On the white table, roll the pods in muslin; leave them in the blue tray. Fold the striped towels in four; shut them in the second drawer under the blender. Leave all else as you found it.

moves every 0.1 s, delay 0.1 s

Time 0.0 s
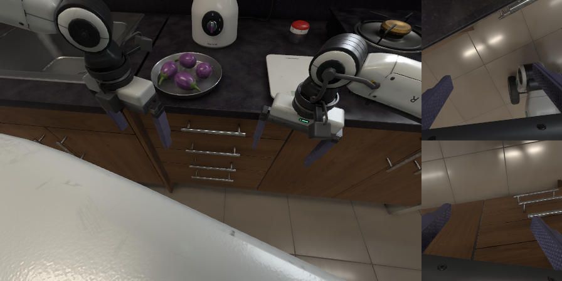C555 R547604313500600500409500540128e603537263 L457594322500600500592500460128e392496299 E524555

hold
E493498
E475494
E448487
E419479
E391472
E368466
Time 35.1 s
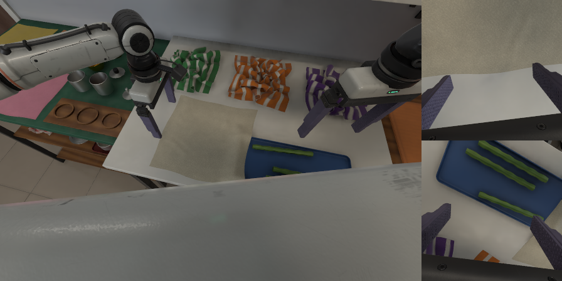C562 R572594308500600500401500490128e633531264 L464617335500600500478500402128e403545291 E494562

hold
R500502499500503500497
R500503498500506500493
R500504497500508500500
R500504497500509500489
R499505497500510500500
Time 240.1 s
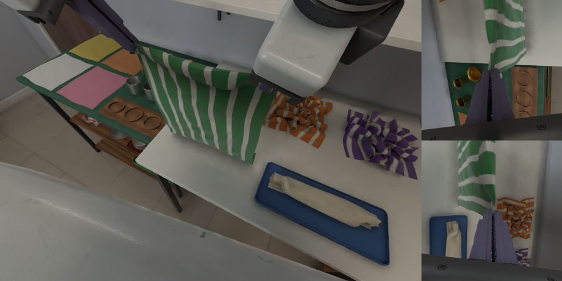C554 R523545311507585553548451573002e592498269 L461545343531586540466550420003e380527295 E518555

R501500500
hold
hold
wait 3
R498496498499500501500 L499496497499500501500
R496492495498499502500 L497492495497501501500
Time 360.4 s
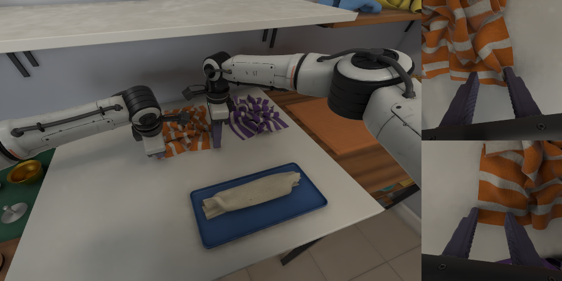C545 R504613364500600500487500599042e558532314 L456610354486591540529542414042e404547283 E490545

hold
R500500501500500500495 L500501500
R500501502500498500500 L500504501
R500503502500496500500 L500507502
R500505501 L500506502
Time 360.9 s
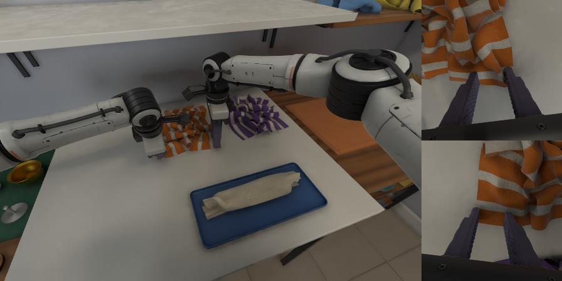C544 R504614365500600500484500599037e557532314 L456612354487591540530542414042e404547283 E490545

R500506501 L499506501
R500505501
R500502500500500500493 L499505500
hold
R500503500500500500497
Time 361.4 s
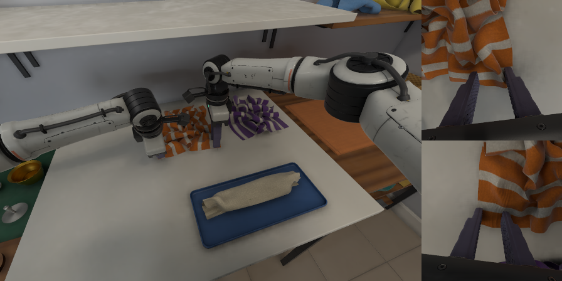C544 R504615365500600500483500599030e557533314 L456612354487591540529542414042e404547283 E490545

hold
R501503500500500500494
hold
R501503500499500500495
hold
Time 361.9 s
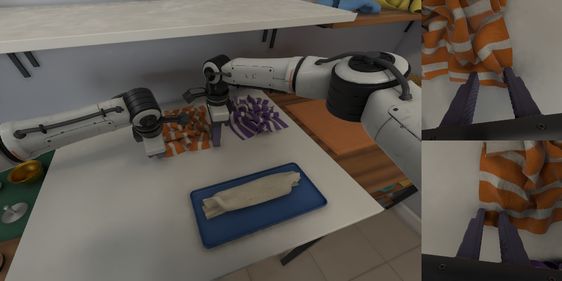C544 R504615365500600501483499599017e558533314 L456612354487591540529542414042e404547283 E490545

R501503499500500500495
R501504499
R501504500500500499497
R501504499499500499500
R501504499499500500497
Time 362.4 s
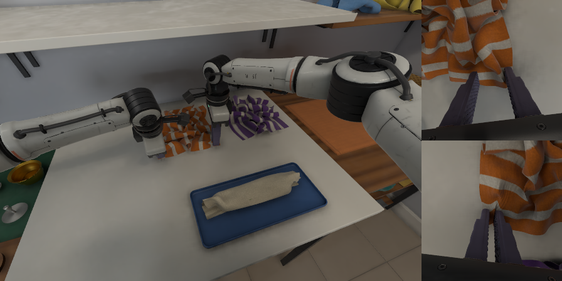C544 R504615365500600501483499599009e558533314 L456612354487591540529542414042e404547283 E490545

hold
hold
hold
R501505499
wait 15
L499506501
hold
L500505500
hold
hold
L499506501
hold
L499505500
hold
R501506499
L499506501
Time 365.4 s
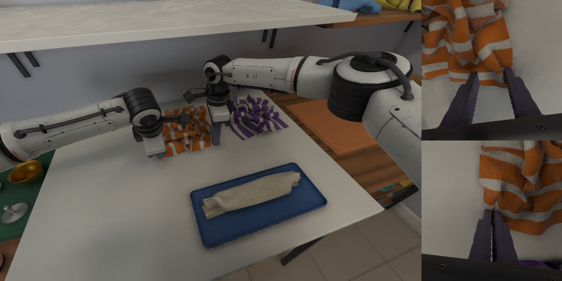C544 R504615365499600501483499599003e558533314 L456612355487591540529542414042e404548283 E490545

R501505499
hold
L500505500
hold
hold
L499506501
hold
L499505500
hold
hold
L499506500
hold
hold
R501506499
hold
hold
R501505499
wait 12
R501502498501500499500 L498506496499500501500
R501498495502499500500 L497506492498501501500
